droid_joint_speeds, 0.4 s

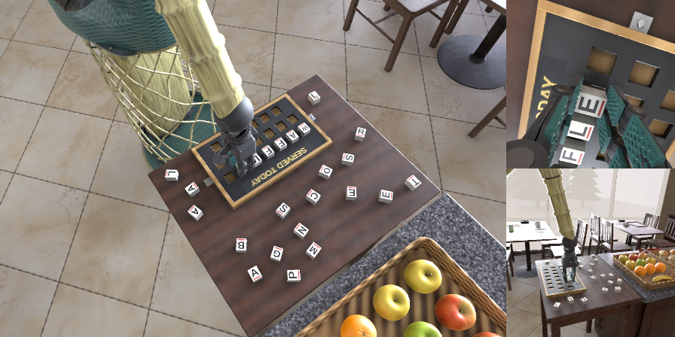R joints 138 5 -2 121 -7 -18 110, 622 -269 924, 0 0 -100, -95 32 0, 29. Torso joints 691. Base. Camera 950 -596 1768, -31 35 -89, 80 60 -4

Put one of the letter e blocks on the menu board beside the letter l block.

[-0.06, -0.01, 0.00, -0.01, 0.02, 0.05, 0.01, 0.82, 0.000, 0.000, 0.000, 0.000]
